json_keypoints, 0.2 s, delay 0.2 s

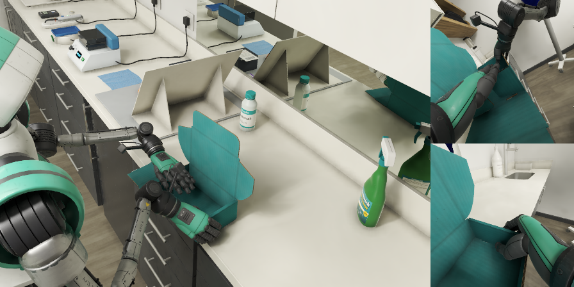R 487 -107 31, 64 9 -76, 22 -97 7, 10, tips 17 37 123, 21 63 125, 4 61 125, -13 59 122, -27 59 109. L 455 99 5, -3 -47 -88, -10 88 -46, 27, tips 48 -106 74, 27 -143 97, 4 -153 102, -18 -145 97, -40 -123 86. Base. Camera -33 -843 956, 47 67 -58, 84 -54 5
{"right": {"points": [410.2, -118.5, 121.9, 484.0, -92.5, 29.7, 490.8, -122.0, 31.8], "thumb": [17.5, 36.6, 123.1], "index": [21.0, 62.5, 125.3], "middle": [3.9, 61.3, 125.2], "ring": [-12.7, 59.5, 121.9], "little": [-27.2, 59.2, 109.0]}, "left": {"points": [458.9, 155.7, 111.0, 452.4, 120.2, -5.9, 457.2, 78.8, 15.9], "thumb": [47.6, -106.1, 74.0], "index": [26.5, -143.4, 96.7], "middle": [3.9, -152.9, 101.9], "ring": [-17.8, -144.8, 97.2], "little": [-39.6, -122.8, 85.6]}, "base": [0.0, 0.0, 0.000]}

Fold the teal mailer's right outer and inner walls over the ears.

{"right": {"points": [412.2, -118.5, 121.0, 486.2, -93.9, 28.7, 492.3, -120.6, 30.6], "thumb": [16.3, 38.3, 122.6], "index": [21.0, 59.3, 125.4], "middle": [3.8, 58.8, 124.7], "ring": [-13.0, 55.1, 121.6], "little": [-27.3, 57.5, 109.1]}, "left": {"points": [457.4, 155.8, 95.4, 449.4, 122.1, -22.2, 454.5, 78.6, 0.3], "thumb": [50.7, -103.5, 77.0], "index": [26.3, -143.3, 96.8], "ring": [-17.9, -144.8, 97.1], "little": [-39.9, -123.8, 84.0]}, "base": [0.0, -0.2, 0.000]}
